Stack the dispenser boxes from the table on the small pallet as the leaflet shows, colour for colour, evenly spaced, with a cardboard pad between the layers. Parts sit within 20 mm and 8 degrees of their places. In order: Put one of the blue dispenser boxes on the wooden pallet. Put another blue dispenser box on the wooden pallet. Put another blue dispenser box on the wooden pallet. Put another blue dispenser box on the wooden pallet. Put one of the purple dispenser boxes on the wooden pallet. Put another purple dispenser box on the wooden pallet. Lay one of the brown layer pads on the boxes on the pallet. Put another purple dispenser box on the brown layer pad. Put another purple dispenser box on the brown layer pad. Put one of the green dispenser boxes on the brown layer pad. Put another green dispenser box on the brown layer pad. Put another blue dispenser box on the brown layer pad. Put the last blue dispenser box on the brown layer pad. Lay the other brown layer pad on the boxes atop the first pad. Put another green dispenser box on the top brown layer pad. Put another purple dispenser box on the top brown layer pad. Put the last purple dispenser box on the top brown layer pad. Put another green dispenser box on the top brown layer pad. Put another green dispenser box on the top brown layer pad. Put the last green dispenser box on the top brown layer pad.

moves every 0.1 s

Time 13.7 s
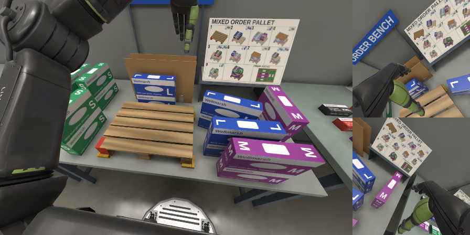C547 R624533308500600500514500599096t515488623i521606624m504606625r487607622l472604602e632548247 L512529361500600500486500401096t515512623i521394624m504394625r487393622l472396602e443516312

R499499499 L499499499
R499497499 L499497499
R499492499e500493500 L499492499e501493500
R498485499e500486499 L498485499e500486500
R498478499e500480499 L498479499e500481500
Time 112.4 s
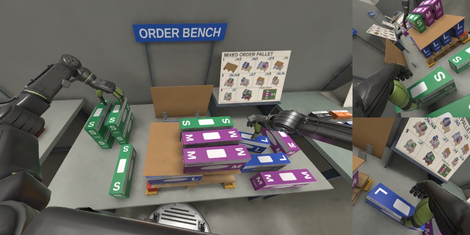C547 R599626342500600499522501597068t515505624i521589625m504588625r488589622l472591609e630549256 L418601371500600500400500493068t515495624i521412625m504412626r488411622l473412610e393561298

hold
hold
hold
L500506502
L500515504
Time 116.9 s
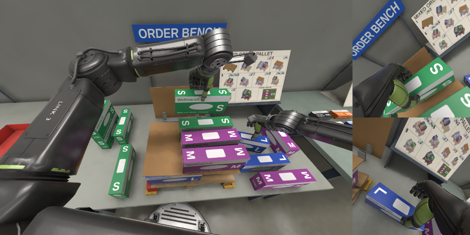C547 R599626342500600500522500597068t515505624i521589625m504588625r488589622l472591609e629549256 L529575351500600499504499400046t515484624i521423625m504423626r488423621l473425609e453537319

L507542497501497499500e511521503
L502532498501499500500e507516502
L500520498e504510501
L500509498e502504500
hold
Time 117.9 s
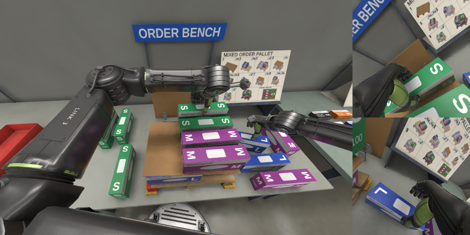C547 R599627342500600500523500597068t515505624i521589625m504588625r488589622l472591609e629549256 L532592350501600500507500400046t515484624i521423625m504423626r488423621l473425609e455545320

R498523498 L500511493
R499528498t500506500i500493500m500495500r500495500l500495501 L499510496t499474494i500514498m501508498r500504500l500501500
R499524498l500494501 L499505499t499491499i500505500m500503500r500501500
R499515499t500506500m500495500r500495500 L499500500t500501500i500499500m500499500r500499500l500499500
R499506499t500505500i500494500m500495500r500495500l500496500 L499500500t500503500i500497500m500497500r500497500l500497500
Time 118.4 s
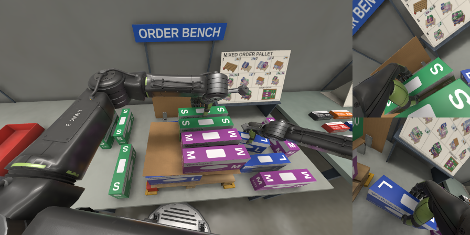C547 R599639342500600499525501597058t515510624i521583625m504584625r488585622l473585610e627555260 L532596349501600500506499400048t515485625i521422626m504422626r487423622l473425609e455548320

R499502499t500504500m500495500r500495500 Lt500504500i500495500m500495500r500495500l500494500
Rt500504500i500495500m500495500r500495500l500497499 Lt500505500i500493500m500494500r500494500l500491500
Rt500504500i500501500m500499500r500495500l500497500 Li500497500m500497500r500497500
Rt500501500i499500500r500495500l500495500 Li500500499m500500499
Rt501514498i499493499m500497499r500498500 Li500502500
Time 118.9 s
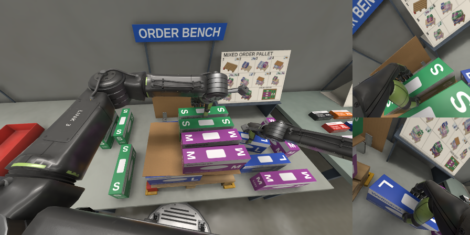C547 R599640342500600500525500597051t515514624i521580625m504580625r488579622l473580609e627555260 L532596349501600499506499400059t515490625i521416626m504416626r487417622l473415609e455548320

Rt502527494i499485498m500493498r500496499 Lt500501500
R499498499t503535491i500482497m500491498r500495499 L498493499
Rt502533491 L498484499t500500499i500501500m500501500r500501500l500502500
R499493500t502534491i500481497m500489499 L493474503t500488500i500511500m500512500r500512500l500512500
R499485500e501492499 L485467508500501500500l500512500
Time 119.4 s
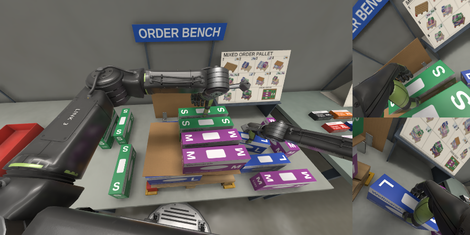C547 R599640341500600499525501597047t516517624i521578625m504578625r487578622l473578609e627555260 L531591349501600499506499400053t515488624i521420626m504420625r487419622l473419609e454545320

R499471500m500489498e502486495 L474466515500502500500t500488500i500511500m500510500r500511500l500505500e491489501
R498458500r501495499e504483491 L464469520500502500500t500497500l500503500e469484498
R498449499e504482488 L456474520500503500500t500497500
R499442500501501500500e504481487 L453474519501503500500t500498499i500503499
R499441499e502483490 L452479516500503500500t501487497i500507498m501504499
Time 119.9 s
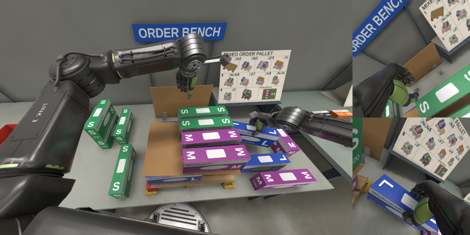C547 R599619341500600500525500597046t516516624i521578625m504578625r488578622l473578609e630546254 L513575359500600499502499400031t515477624i521431625m504430625r487430622l473427609e437537319

R499441500e501484492 L452480514500503500500t500499500i501500500m500501500
R499442500e500484493 L450482511500503500500
R499441499e499484495 L449482507501503500500i500496501m500498501
R498441498e498484497 L448482502501503500500
R496441499500499500500e496481500 L448482498500503500500
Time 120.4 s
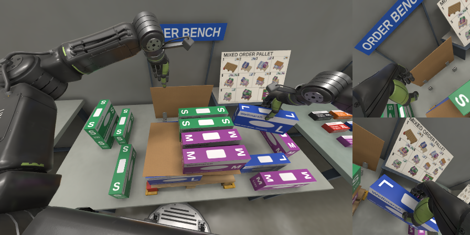C547 R599589341500600500525500597046t516516624i521578625m504578625r488578622l473577609e630538250 L487566365500600500496500400029t515476624i521431625m504431625r487430622l473428609e415536312

R491443498500496500500 L448483495500503500500
R486444497500493500500 L448483491500504501500
R479451495500490500500 L449483487500503501500
R472462493500487500500 L450484483500503500500
R466476492500483500500 L452484480500503500500
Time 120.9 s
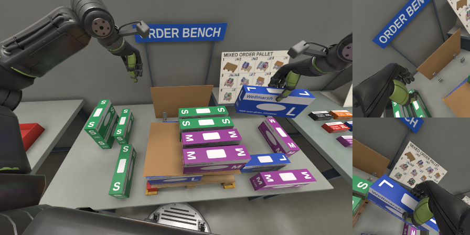C547 R591563339500600500511500599046t516516624i521578625m504578625r488578622l473577609e628530251 L460557360500600500490500401030t515476624i521431625m504431626r487430622l473428609e395538299

R462488492500481500500e495492506 L454485479499503500500
R462496492500481500500t500534490m501490497l500499500e495493507 L462487481499502500500
R462498492500481500500e495495508 L473491484500502500500
R462498491500481500500 L485494490
R463499491500481500500
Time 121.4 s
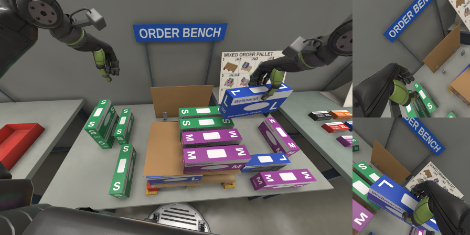C547 R570560335501600500475500597046t516516624i521577625m504578625r488578622l473577609e626527255 L442552352500600500485500401030t515476624i521431625m504431626r487430622l473428609e384540287

R463499491500481501500
R463499492500481501500
R462498491500481500500
R462498491500481500500e490494516 L500499498
R462498490500481500500e488494517
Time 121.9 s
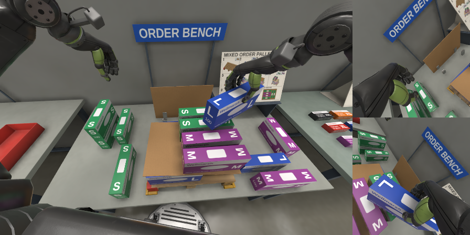C547 R550561331501600500443500582046t516516624i521577625m504578625r488578622l473577609e621525263 L442552351500600500486500401030t515476624i521431625m504431626r487430622l473428609e384540287

R462499491500482500500e487495518
R462499491500481501500e486498520
R463498491500481501500e485499521
R463499491500481500500e483499522
R463499491500481500500e480499523
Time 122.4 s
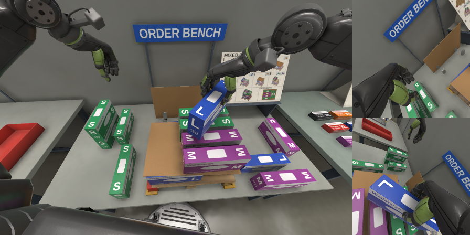C547 R530561327501600500418501557046t516516624i521577625m504578625r488578622l473577609e613524273 L442552351500600500486500401030t515476624i521431625m504431626r487430622l473428609e384540287

R462498490500481500500e479500523
R463498490500482500500e477501523
R463499490500481501500e475502523
R463499491500481501500
R463499491500481500500
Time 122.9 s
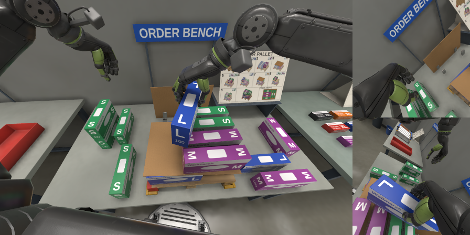C547 R510561322500600500403500525046t516516624i521577625m504578625r488578622l473577609e601524286 L442552351500600500486500401030t515476624i521431625m504431626r487430622l473428609e384540287

R464499491500482500500
R467504491500483500500
R473511492500486500500
R481524494500490500500e484513513
R489538496501493501500e492518510
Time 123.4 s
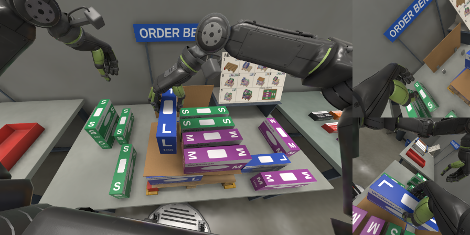C547 R494567319501600500400501497046t516516624i521577625m504578625r488578622l473577609e587529296 L442552351500600500486500401030t515476624i521431625m504431626r487430622l473428609e385540287

R495546497e497522508
R499546498500499500500e500523506
R501538498e501518504
R501527498e500513503
R501513499e499508502
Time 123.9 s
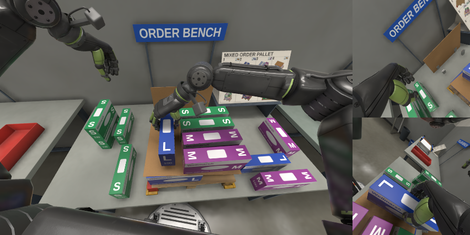C547 R492589318501600500400501493046t516516624i521577625m504578625r488578622l473577609e587539298 L442552351500600500486500401030t515476624i521431625m504431626r487430622l473428609e384540287

R501503499e499504501
Re500501500
hold
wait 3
R502498499
hold
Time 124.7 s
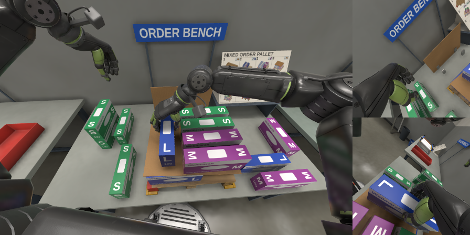C547 R492590318501600500400501493046t516516624i521577625m504578625r488578622l473577609e587540298 L442552351500600500486500401030t515476624i521431625m504431626r487430622l473428609e384540287

hold
R501499498
R503501499500499500500
R506505499
R507508500500498501500
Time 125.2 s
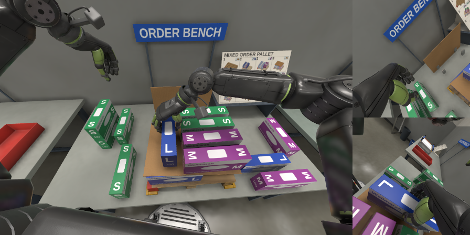C547 R494592318501600500400501492046t516516624i521577625m504578625r488578622l473577609e588541298 L442552351500600500486500401030t515476624i521431625m504431626r487430622l473428609e384540287

R507510499t499534490r500496500l501499500
R505508499
R502507499t499526494i500486497m500493498r500497500
R500503499t500509499i500495500m500497500r500498500l500499500
R499499498t501499500i500501500m500501500r500501500l499501500
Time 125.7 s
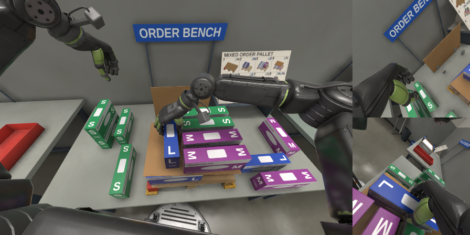C547 R495596319500600500400500491048t515515624i521578625m504578625r488578622l473577609e589544298 L442552351500600500486500401030t515476624i521431625m504431626r487430622l473428609e384540287

R499498498t501497500i500504500m500503500r500503500l499503500
Rt501496500i500505500m500505500r500505499l500505500
Rt500495500i500506500m500506500r500505499l500505500
Rt500497500i500502500m500502500r500502500l500504500
hold
R501498499t499499500
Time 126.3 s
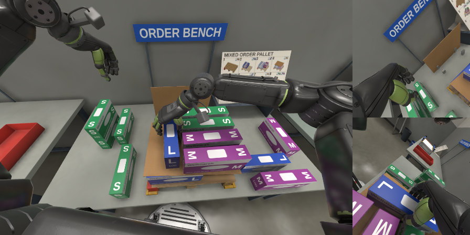C547 R495596318500600500400500491058t516510624i521583625m504583625r488583622l473584609e589544298 L442552351500600500486500401030t515476624i521431625m504431626r487430622l473428609e384540287

R501489499t499500500i500499500m500499500e498493500
R503478499t499494500i500505500m500505500r500506500l500506500e500486498
R511468498500504500500l500504500
R522463497500508500500t500496500m500505500
R535469496500513500500l500501500
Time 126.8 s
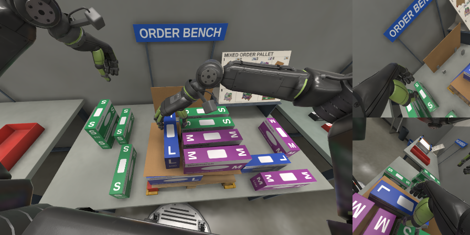C547 R499584318500600500400500497068t515505625i521588625m504588625r488588622l473589609e594537295 L442552351500600500486500401030t515476624i521431625m504431626r487430622l473428609e384540287

R546480495500517500500l500502500e539486471
R550489495499519501500e542490466
R550495495499520500500
R549499495500519500500 L500499499
R548502495500519500500
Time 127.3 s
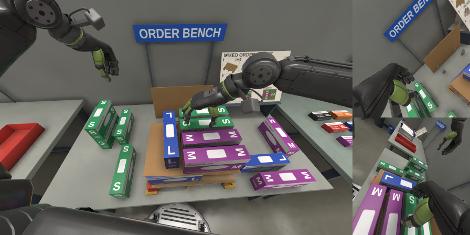C547 R521579316500600500404500527068t515505624i521588625m504588625r488589622l473589609e614534277 L442552351500600500486500401030t515476624i521431625m504431626r487430622l473428609e384540287

R549503495500519500500
R549503495500519499500e527505459
R549504495500519499500e523506459
R549504494500519499500e521510458
R549504494499519500500e518512458
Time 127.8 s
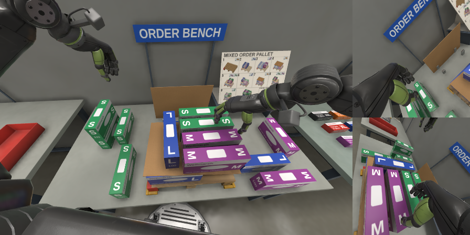C547 R550582314500600500422500562068t515505625i521588625m504588625r488589622l473589609e629538254 L442552352500600500486500401030t515476624i521431625m504431626r487430622l473428609e384540287

R549504495499519500500
R548504495500519499500
R548505494500519499500
R548506495500519499500
R549508495500519499500
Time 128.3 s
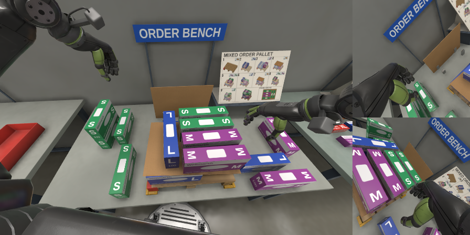C547 R575585312500600500449500586068t515505625i521588625m504588625r488589622l473589609e635546233 L442552352500600500486500401030t515476624i521431625m504431626r487430622l473428609e384540287

R549514494500519499500
R548520494500519500500
R545528495500517500500
R540535495500516499500
R533543495500513499500
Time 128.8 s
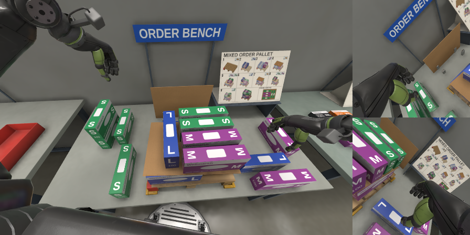C547 R600598310499600500480500598068t515505625i521588625m504588625r488589622l473589609e635554217 L442552352500600500486500401030t515476624i521431625m504431626r487430622l473428609e384540288

R526547496500510499500
R518550497500507499500
R511549498500505499500
R505540498
R501527498
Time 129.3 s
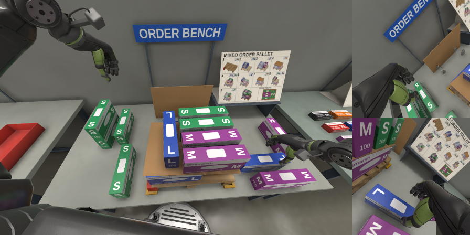C547 R609621310500600499492501600068t515505625i521588625m504588625r488589622l473589609e635555216 L442552352500600500486500401030t515476624i521431625m504431626r487430622l473428609e384540288

R499513499
R499503499
hold
hold
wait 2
R499499500
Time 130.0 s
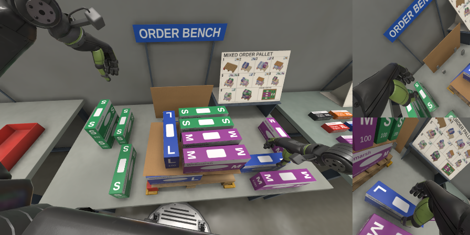C547 R609626309500600500492500600068t515505625i521588625m504588625r488589622l473589609e635555217 L442552352500600500486500401030t515476624i521431625m504431626r487430622l473428609e384540288

R498499500
hold
hold
hold
R497506501
R495514502501501500500
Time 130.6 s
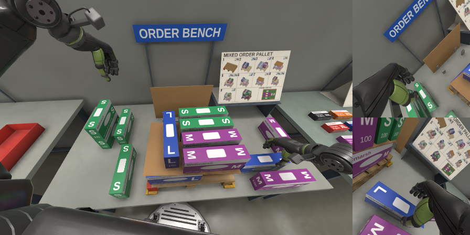C547 R608627310500600500492500600068t515505625i521588625m504588625r488589622l473589609e635555218 L442552352500600500486500401030t515476624i521431625m504431626r487430622l473428609e384540288

R495523501
R497527500t500505500i500495500m500495500r500495500l499497500
R499524499l499497500
R500516499i500495500m500495500l500498500
R499507499t500504500i500495500m500495500r500495500l500502499
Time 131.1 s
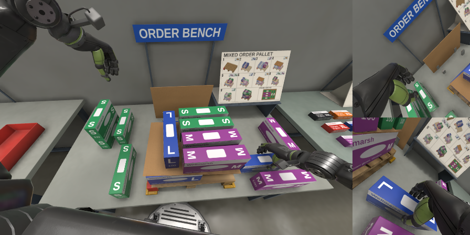C547 R607639310500600500493500600059t515509625i521583625m504584625r488584622l473583611e635556224 L442552352500600500486500401030t515476624i521431625m504431626r487430622l473428609e384540287

Rt500504500i500495500m500495500r500495500l499503498
R499499499t500504500i500495500m500495500r500495500l499504498
Rt500504500i500495500m500495500r500495500l499508498
Rt500499500i500495500m500495500r500495500
Rt500505500i500497500m500499500r500494500
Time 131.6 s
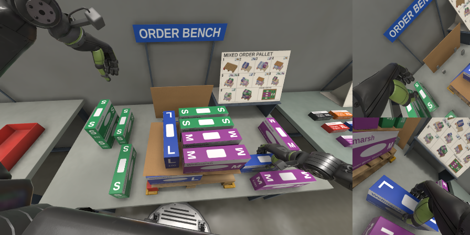C547 R607640310500600500493500600051t515512625i521577626m504577625r488577622l473588610e635556224 L442552352500600500486500401030t515476624i521431625m504431626r487430622l473428609e384540288

R500499499t501519497i500492499m500497499r500498499
R500498499t502533493i499486497m500494498r500497499l500499500
R500491499t503536491i499483497m500492498r500495499
R500481500t503536491i499481496m500489498r500495499
R500466500500501500500i500480495m500488497l500498501
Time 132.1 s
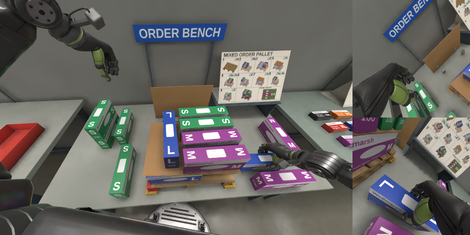C547 R607637310500600500493500600047t516515624i521577626m504577625r487577622l473589609e635556222 L442552352500600500486500401030t515476624i521431625m504431626r487430622l473428609e384540287

R499454500i500479495
R499445500t501535490
R499442500m501489497l500501500
R499441500500500501500
R499442500
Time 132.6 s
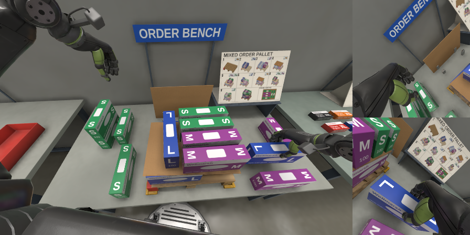C547 R607610310500600500494500600046t516515625i521576625m504576625r487576621l473587610e634554215 L442552352500600500486500401030t515476624i521431625m504431626r487430622l473428609e384540288

R497442500
R495441501500499500500
R491441501500498500500
R488442502500497500500t500535490
R482445502500495500500
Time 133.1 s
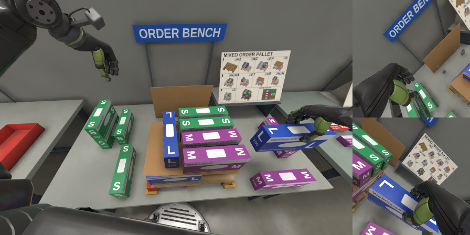C547 R604580311500600500491500600046t516515625i521576625m504576625r487576621l473588610e635552219 L442552352500600500486500401030t515476624i521431625m504431626r487430622l473428609e384540288

R476446503500493501500e500484527
R469451503500491501500e499480527
R462456504500490500500e498476529
R455465504500488499500
R449473505500486500500
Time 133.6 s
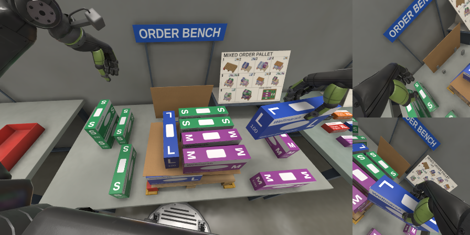C547 R587557313500600500474500596046t516515625i521576625m504576625r487576621l473588610e634541234 L442552352500600500486500401030t515476624i521431625m504431626r487430622l473428609e384540287

R446483505500484501500
R445490505500484501500
R444496505501484500500e487481532
R444500505501484500500e485482532
R444501504500484501500e482484535
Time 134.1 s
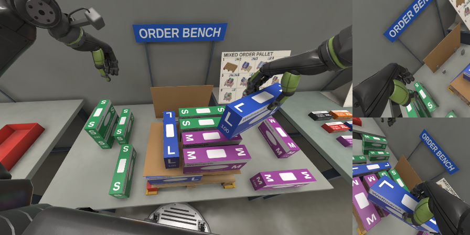C547 R558553315500600500446500584046t516515625i521576625m504576625r487576621l473588610e628531252 L442552352500600500486500401030t515476624i521431625m504431626r487430622l473428609e384540287

R444502504500484501500t499535490r501496500e479486537
R444502505500484501500e476487538
R444502505501484500500e472489539
R444501505501484500500e468491539
R444502504501484501500e466493537
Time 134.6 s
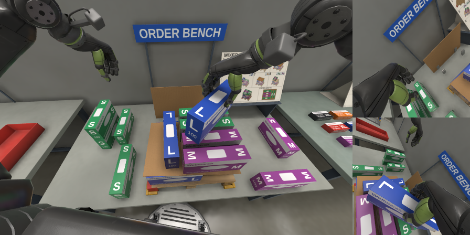C547 R528555318500600500424500565046t514515624i521576625m504577625r488577622l473588610e614524273 L442552351500600500486500401030t515476624i521431625m504431626r487430622l473428609e384540287

R444502504500484501500e463495536
R445502505500484501500e459497535
R445503505501484501500e457500532
R446504504501484500500e455503530
R446505504501484500500t502535490r500494499e452506528
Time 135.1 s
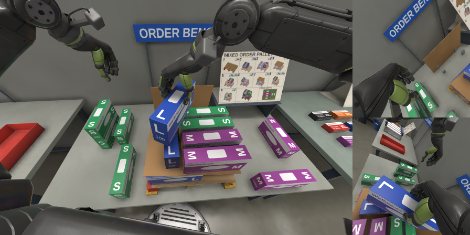C547 R498557321500600499408500539046t514515624i521576625m504577625r488577622l473588610e591523291 L442552351500600500486500401030t515476624i521431625m504431626r487430622l473428609e384540287

R447507504500485501500e452508524
R451510503500486501500e454511520
R459513503501487500500e459513516
R472513502501491500500e472512510
R486512500501496501500e485509506
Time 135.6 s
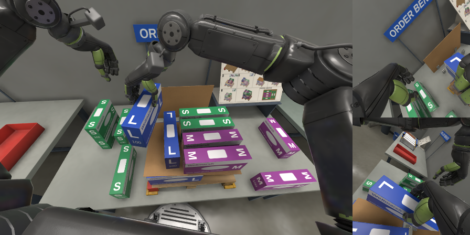C547 R475563323500600499401500516046t514515624i521576625m504577625r488577622l473588610e569528301 L442552351500600500486500401030t515476624i521431625m504431626r487430622l473428609e385540287

R496507499e495506503
Re498502501
R501498498500500500500
Rt503535490
B500499501
